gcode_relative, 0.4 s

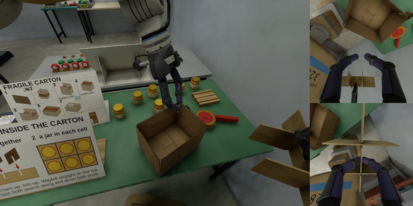R 229 -259 398, -2 -8 -100, -27 -96 8, 0, tips 0 -7 145, 0 6 146. L 348 -11 374, -17 -39 -91, 96 -29 -6, 14, tips 0 16 146, 0 -15 146. Base. Camera 99 11 627, 68 11 -72, 16 -99 0

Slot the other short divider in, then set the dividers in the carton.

T1 G91 G1 X0.5 Y0.0 Z-0.1
T2 G91 G1 X0.5 Y0.0 Z-0.2 A0.0 B0.0 C0.0 S14.2
M100 (base) -5.3 6.4 1.1
